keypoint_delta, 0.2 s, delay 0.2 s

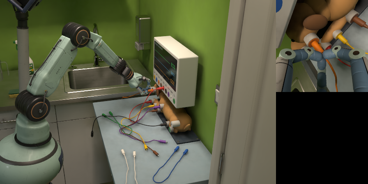R 50 770 1646, 66 71 24, -67 70 -24, 1, tips 0 -7 130, 10 5 133, -7 3 134. Camera 887, 0 43 90, 100 1 0

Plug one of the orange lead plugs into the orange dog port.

R501501500498502500504496502t500506496i486492488m516491487
